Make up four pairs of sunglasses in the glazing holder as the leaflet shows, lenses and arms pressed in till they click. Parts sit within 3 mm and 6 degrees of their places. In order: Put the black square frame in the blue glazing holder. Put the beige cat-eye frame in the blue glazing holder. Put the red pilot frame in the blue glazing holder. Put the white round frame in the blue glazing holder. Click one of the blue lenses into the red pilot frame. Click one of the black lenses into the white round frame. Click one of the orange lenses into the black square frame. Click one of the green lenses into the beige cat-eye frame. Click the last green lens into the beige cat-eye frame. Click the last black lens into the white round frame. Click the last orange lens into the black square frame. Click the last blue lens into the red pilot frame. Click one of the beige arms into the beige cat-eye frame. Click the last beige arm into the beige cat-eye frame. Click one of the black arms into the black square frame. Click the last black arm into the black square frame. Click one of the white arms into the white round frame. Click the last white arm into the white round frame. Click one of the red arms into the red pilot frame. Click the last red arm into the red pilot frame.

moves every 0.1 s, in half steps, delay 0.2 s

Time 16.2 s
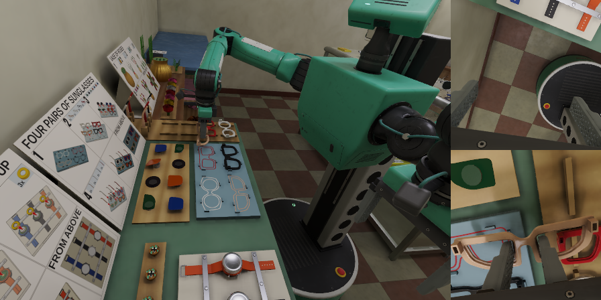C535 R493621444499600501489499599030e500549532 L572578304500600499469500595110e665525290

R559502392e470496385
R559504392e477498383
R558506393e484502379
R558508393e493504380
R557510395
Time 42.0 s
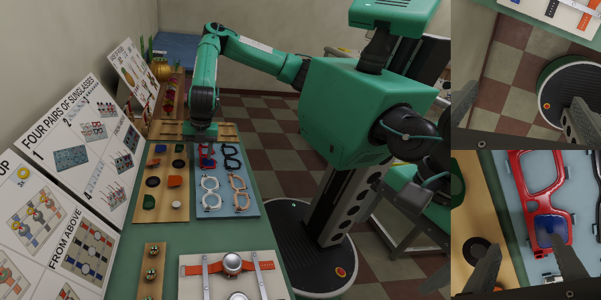C535 R487623415500600501600500507059e493543505 L572578304499600500469500595110e665525290

R452504491
R477502498
hold
hold
hold
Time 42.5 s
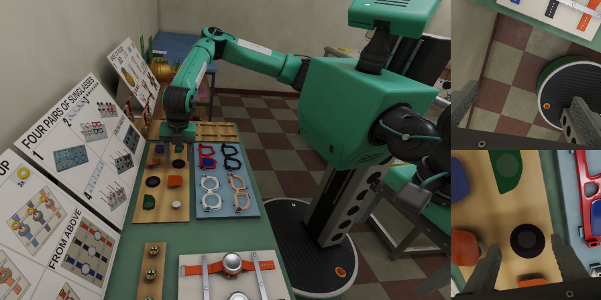C535 R473624412500600500600500507059e492546500 L572578304499600500469500595110e665525290

R503508497500484500500
R506516494500472500500
R506518496500476500500
R502516501498488499500
R501512503
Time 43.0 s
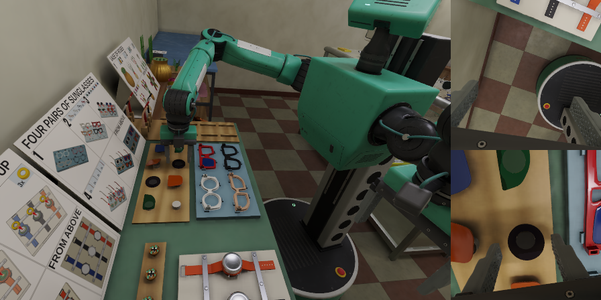C535 R473627411500600501598500521059e492549499 L572578304500600500469500595110e665525290

hold
hold
R502500501499500502480
hold
R501498503
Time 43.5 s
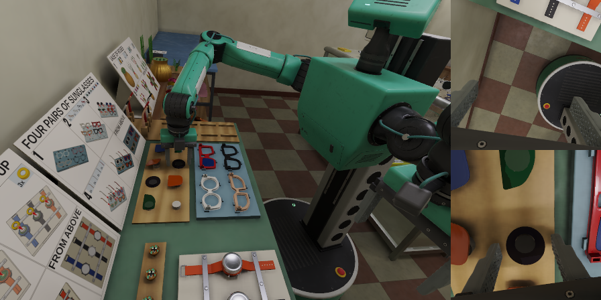C535 R473629411500600500597500522058e492550499 L572578304500600500469500595110e665525290

hold
hold
R499498502500500500492
hold
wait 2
R506482500
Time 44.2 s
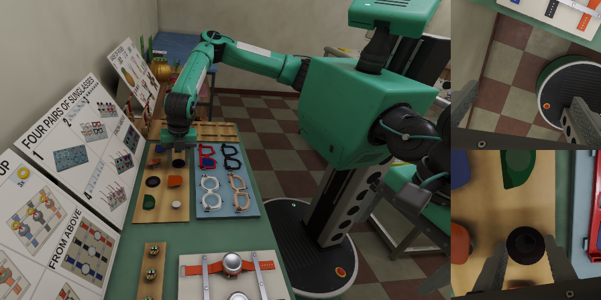C535 R473629411500600500597500522044e492550499 L572578304500600500469500595110e665525290

R513468494
R533468478500502500500
R555480460500504500500
R576490444500506500500e503482446
R586496438500508500500
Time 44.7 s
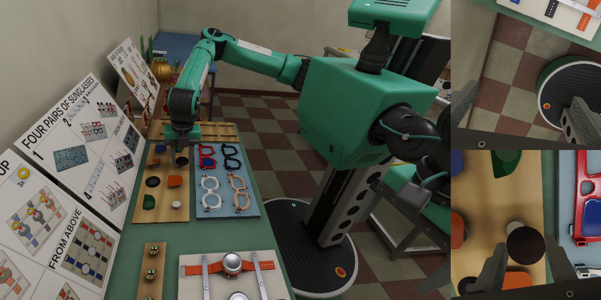C535 R478624408500600500598500521044e492547498 L572578304500600500469500595110e665525290

R585500442500508500500
R572504449
R552504463498504499500
R533502478
R516500491
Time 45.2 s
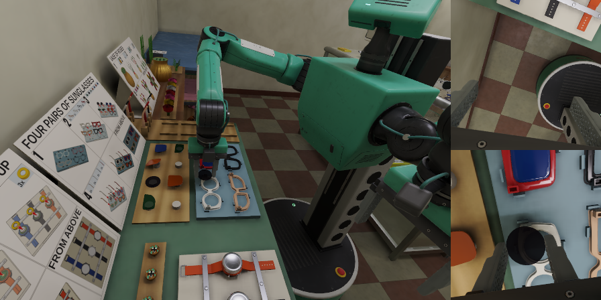C535 R499624392500600500599500516044e493544483 L572578304499600500469500595110e665525290

hold
hold
hold
R503506503500498500500
R504514501
R504516501
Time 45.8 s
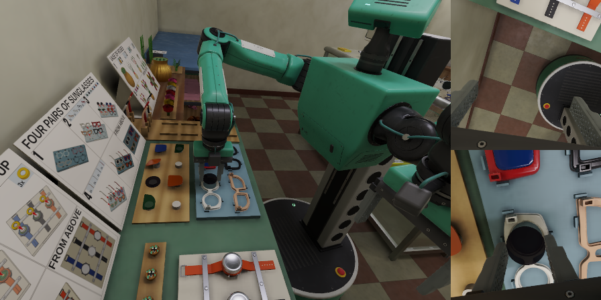C535 R501625390500600500599500515044e493544480 L572578304500600500469500595110e665525290

R501512503
R501508503
R501504503500500500510
R499500502500500500505
hold
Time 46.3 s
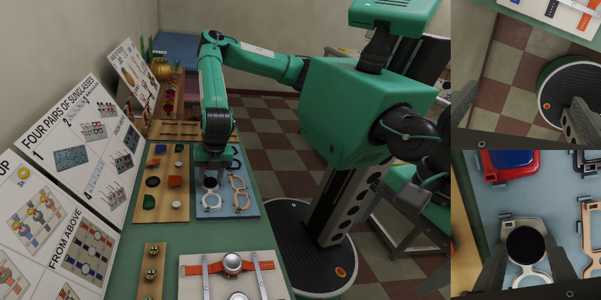C535 R502628390500600500599500516044e493546479 L572578304500600500469500595110e665525290

R502498501
hold
R501494503
R501492503500500500460
R501494503500500500460
R501496503500500500472
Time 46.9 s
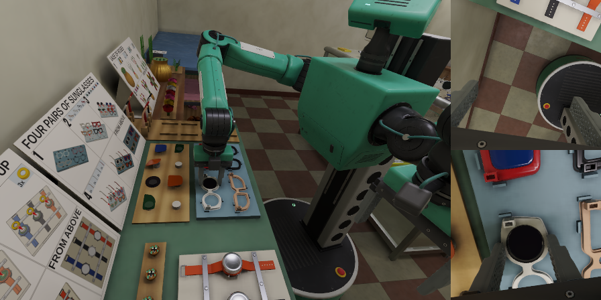C535 R502628390500600500599500516028e493546479 L572578304499600500469500595110e665525290

hold
hold
R501504503
R501510503
R501516503
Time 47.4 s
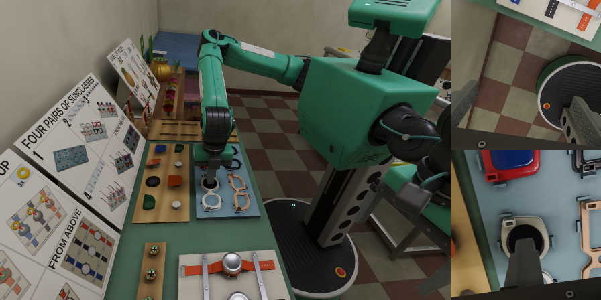C535 R502628390500600500599500516000e493546479 L572578304499600500469500595110e665525290

R501520503
R501524503
R501528503
hold
hold
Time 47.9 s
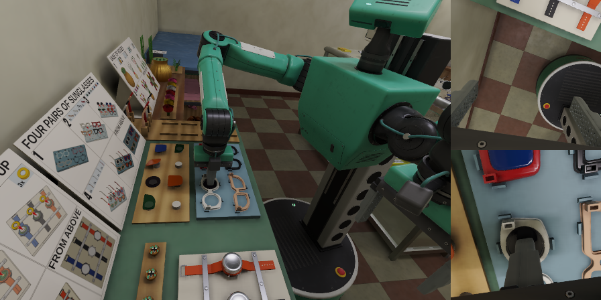C535 R502629390500600500599500516000e493547479 L573578304499600500469500595110e664525290

R499512502
R499498502500500500540
R496482501500500500540
R487466502500500500540
R456466503499500502526
R423482506e499498508
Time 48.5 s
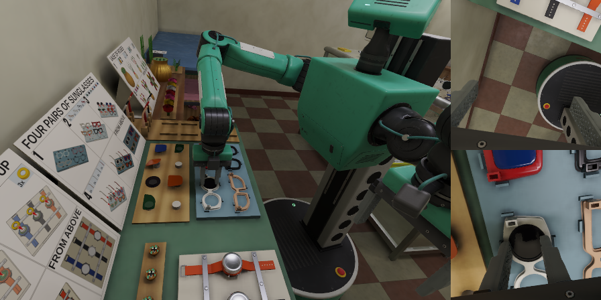C535 R500626390500600500599500516052e493546479 L572578304500600500469500595110e665525290

R401496504500502500500
R396502505
R420504505
R450504503
R478502501
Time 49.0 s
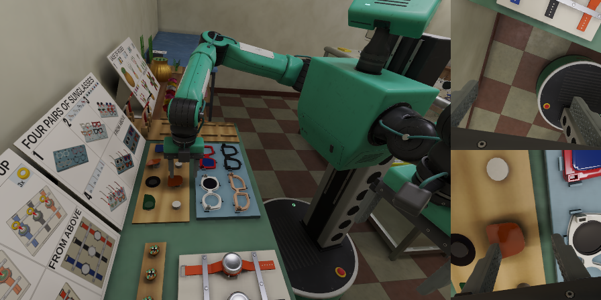C535 R478624391500600500599500515060e493547480 L572578304500600500469500595110e665525290

R493500502
hold
R501498503
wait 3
R504498501
hold
R502498501
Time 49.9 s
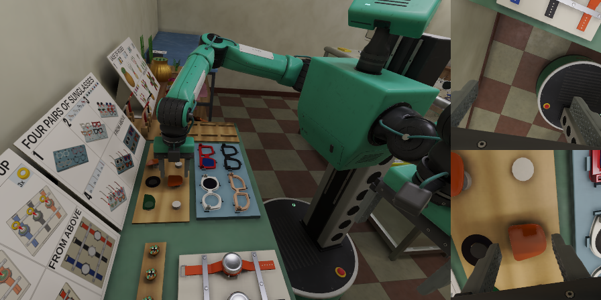C535 R474625391500600500599500515060e493549480 L572578304499600500469500595110e665525290

hold
hold
R505508498500502500500
R506516494500506500500
R504520495
R502516501
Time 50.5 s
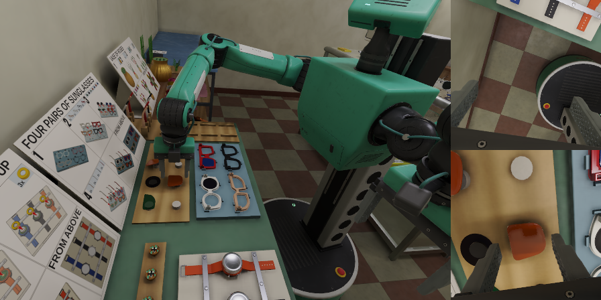C535 R474625390500600500599500514060e493549479 L572578304499600500469500595110e665525290

R501510503
R501504503
hold
R501500503500500500479
hold
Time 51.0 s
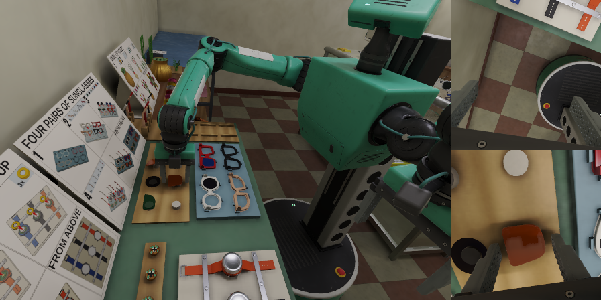C535 R475629389500600500599500512060e492552478 L572578304500600500469500595110e665525290

hold
hold
hold
R501498503498500499492
hold
hold
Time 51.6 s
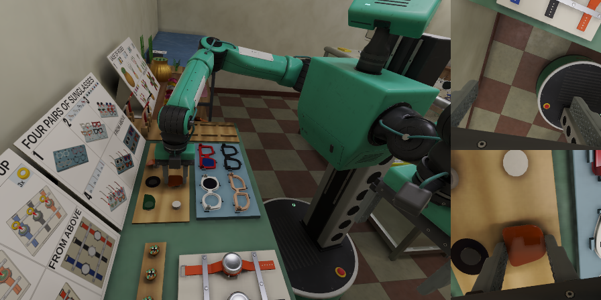C535 R475629389500600500599500512045e492552478 L572578304499600500469500595110e665525290

hold
R504480506
R512464515
R531466537
R553478560
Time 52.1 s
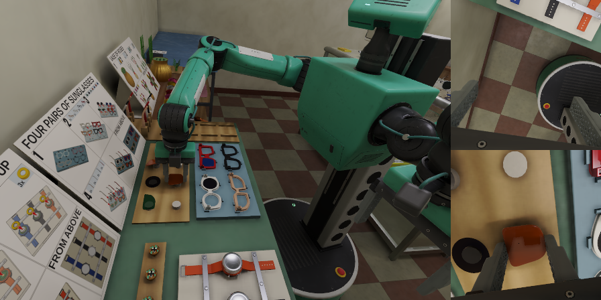C535 R475627390500600500599500512045e492551479 L572578304500600500469500595110e665525290

R569484580e501470573
R577488592e505470585
R582492596501498498500e508478584
R584498597
R584502597
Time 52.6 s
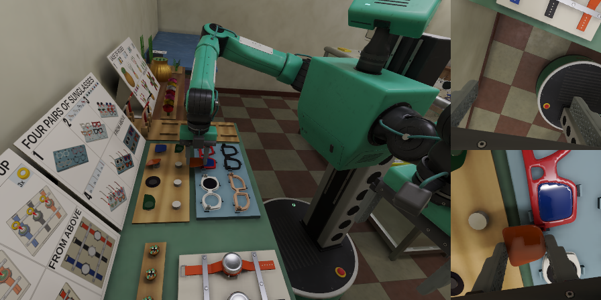C535 R493622411499600499599501513045e493542501 L572578304499600500469500595110e665525290

R584506597
R576508589
R567510578e517498559
R550508556501498498500
R532504535
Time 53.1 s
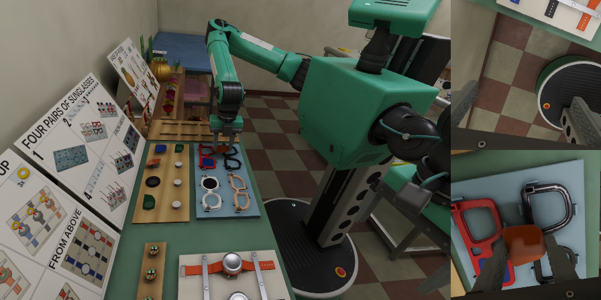C535 R512623433499600500599501513045e497541519 L572578304499600500469500595110e665525290

R515502518
hold
R501500503
hold
hold
hold
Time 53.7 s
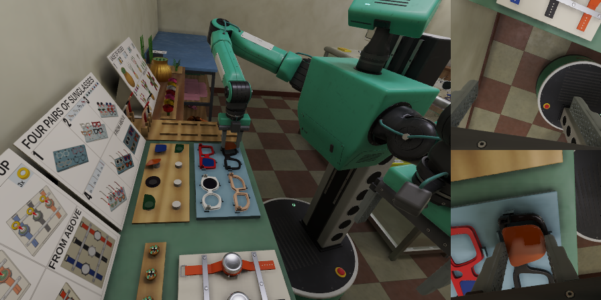C535 R518625439500600500599500514045e499541526 L572578304500600500469500595110e665525290

R502506501
R502514501
R502516501
R502512501
R502508501
R501504503500500500510
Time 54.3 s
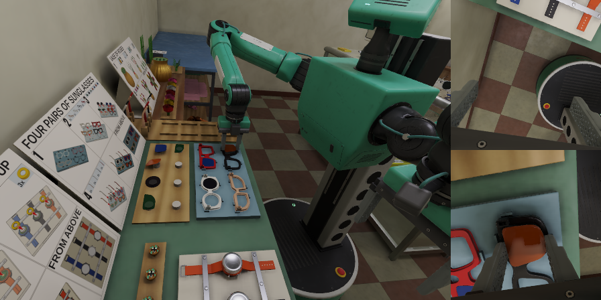C535 R518628439500600500599500514045e498543525 L572578304500600500469500595110e665525290

R501500503500500500505
hold
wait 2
R501496503
R501494503500500500460
R502494501500500500460
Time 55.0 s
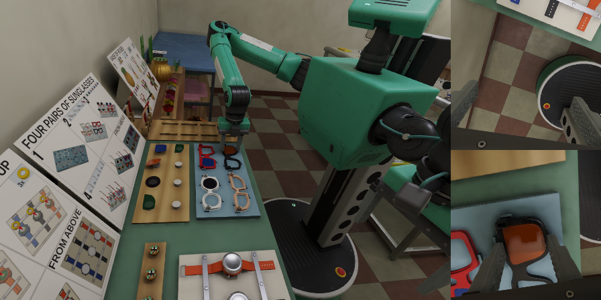C535 R518628439500600500599500514050e498543525 L572578304499600500469500595110e665525290

R500496500500500500471
hold
hold
hold
R501500503
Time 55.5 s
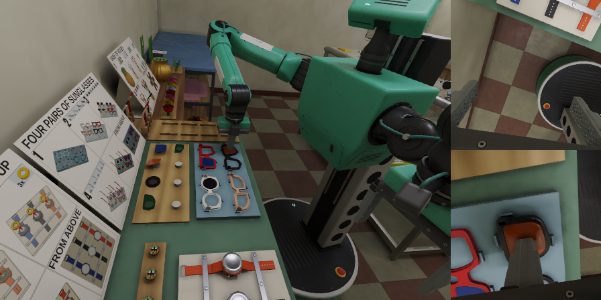C535 R518628439500600500599500514000e498543525 L572578304500600500469500595110e665525290

R503506503
R502510505
R501514504
R501518504
R501524504
R501526504500500500500
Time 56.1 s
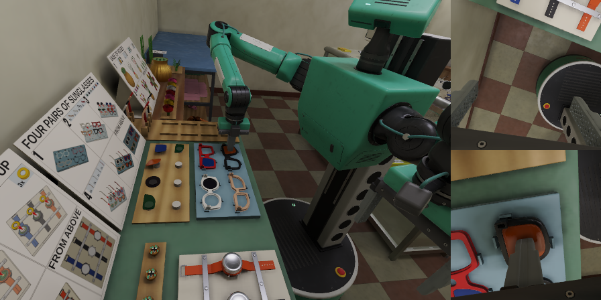C535 R518629439500600500599500514000e498544525 L572578304499600500469500595110e665525290

hold
hold
R501512504
R501498504501500498540e501496496
R499482504500500500540e505484504
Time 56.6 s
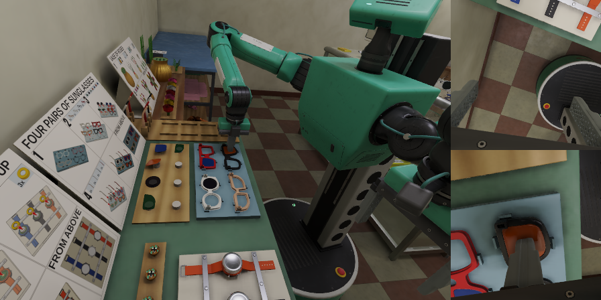C535 R518629439499600500599501514000e498544525 L572578304499600500469500595110e664525290

R491468501500500500537
R468468499
R439478497
R408488494
R390492492e498504495
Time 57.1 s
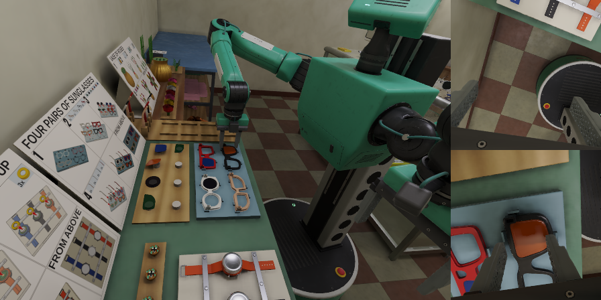C535 R515624439500600500599500514047e499541526 L572578304499600500469500595110e665525290

R381498493e495506492
R383502494e491512484
R394506493e489518479
R408508494e489512472
R434508495e490514479
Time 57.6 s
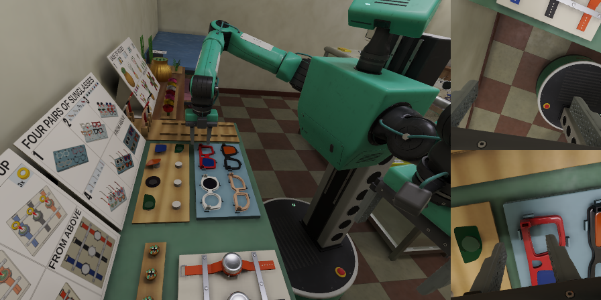C535 R486623437501600500599499514047e498543526 L572578304499600500469500595110e665525290

R458506498e493510485
R480502501
hold
hold
hold
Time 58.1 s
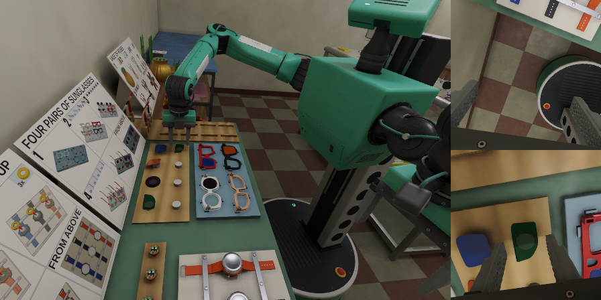C535 R470624435501600500599499514047e496546522 L572578304500600500469500595110e665525290

R502510501499506502500
R502518501499512502500
R502520501500510500500
R502516501
R502510501
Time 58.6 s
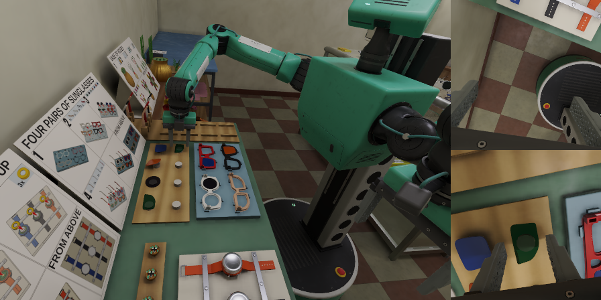C535 R470627435500600500600500510047e496546521 L572578304499600500469500595110e665525290

hold
R501500503
R501500503499500502479
hold
hold
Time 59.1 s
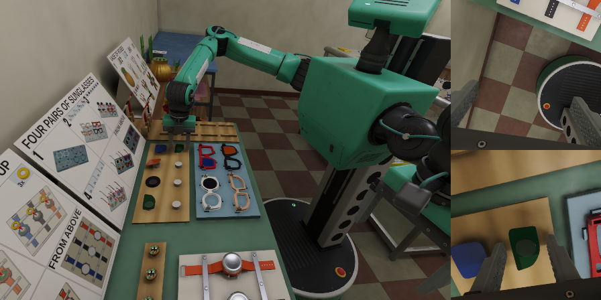C535 R470629435500600500600500508047e496548521 L572578304500600500469500595110e665525290

hold
hold
R501498503500500500492
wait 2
R506480496
R513464488
R536466466
R559480443
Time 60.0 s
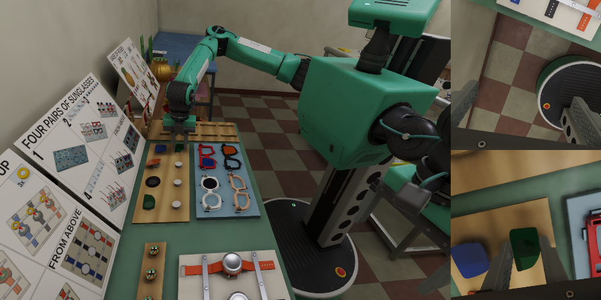C535 R470627434499600500600501508031e496546521 L572578304500600500469500595110e665525290

R575484423e489484432
R583486411e490480417
R587490408e492482410
R590494409
R590496409
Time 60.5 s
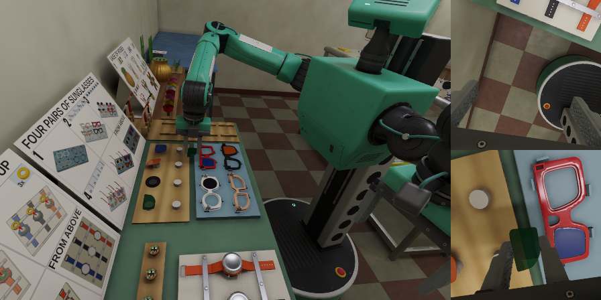C535 R488622416499600500600501508031e494541503 L572578304500600500469500595110e665525290

R589500409
R588506411
R586508410
R581510417e520502399
R571510428
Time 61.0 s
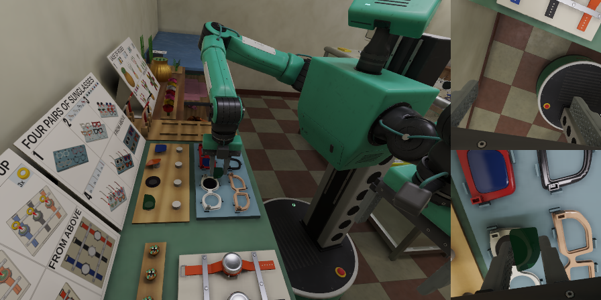C535 R512622390500600501600500508031e495541475 L572578304500600500469500595110e665525290

R553508449
R532504469
R516500487
hold
hold
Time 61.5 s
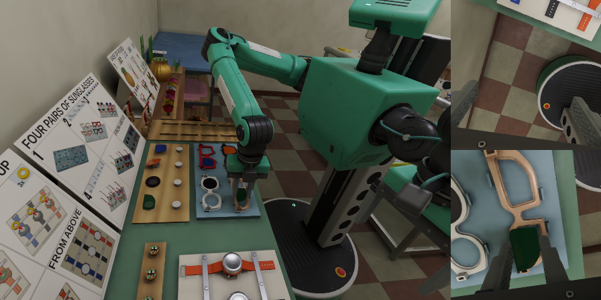C535 R526625376500600500600500508031e499542460 L572578304500600500469500595110e664525290

hold
R501508503
R503514503
R504516501
R502512501
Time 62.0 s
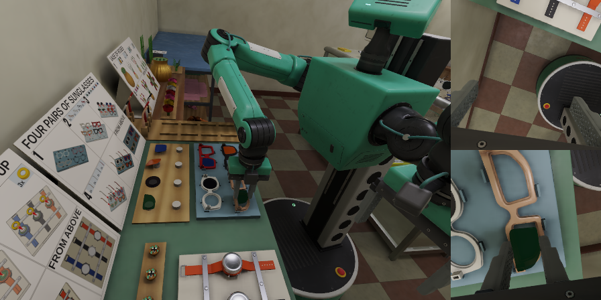C535 R527626375500600500600500508031e499542460 L572578304499600500469500595110e665525290

R499506502
R501502503500500500510
R501500503500500500505
hold
hold
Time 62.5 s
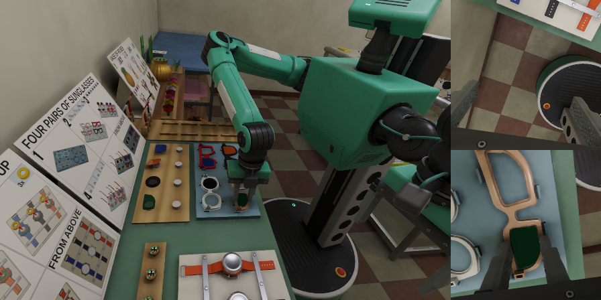C535 R527629375500600500600500508041e499544459 L572578304499600500469500595110e665525290

hold
R501496503
R501492503500500500463
hold
hold
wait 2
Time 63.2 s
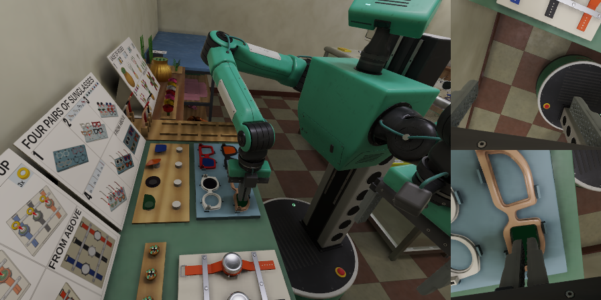C535 R527628375500600500600500508000e499544459 L572578304499600500469500595110e665525290

R502504501
R501510498
R501514498
R502520501
R501524503
R501528503
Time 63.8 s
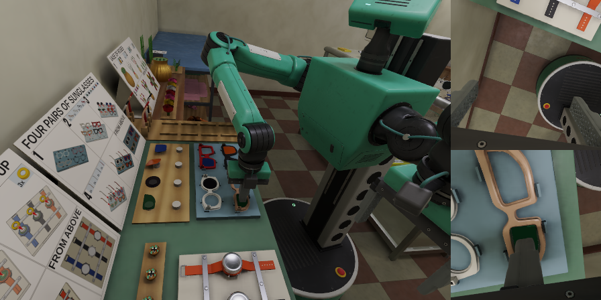C535 R527629375500600500600500508000e499544458 L572578304499600500469500595110e664525290

hold
hold
R501514503
R501500503500500500540
R497482501500500500540
R489468500500500500540
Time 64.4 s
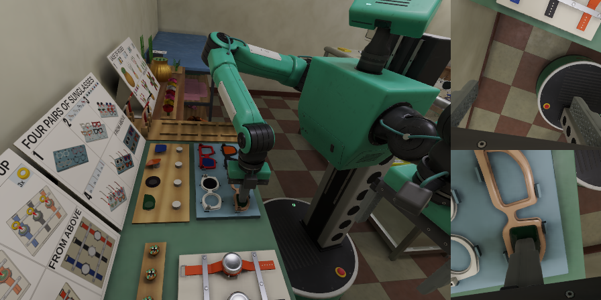C535 R527629375500600500600500508000e499545458 L572578304499600500469500595110e664525290

R463466497499498502528
R430476494
R400486489
R381490487500498500500
R373492486
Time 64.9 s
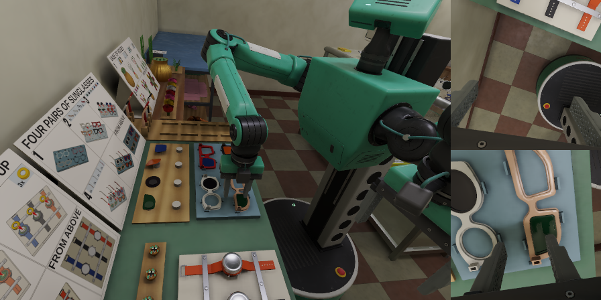C535 R516623373499600500600501509047e498544462 L572578304499600500469500595110e665525290

R373494486500498500500e500520487
R376500485499498502500
R378504485499498502500
R383508487499498502500
R398508488499498502500
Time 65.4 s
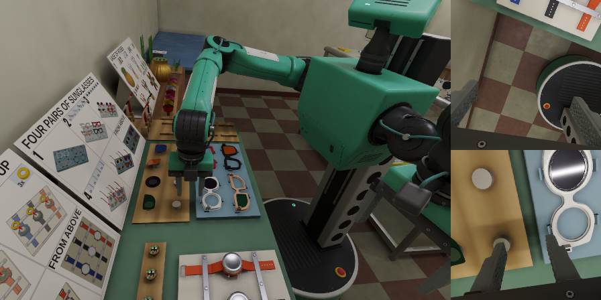C535 R482622369500600501599500511047e498551458 L572578304499600500469500595110e665525290

R427508490
R455504494
R479500499
hold
hold
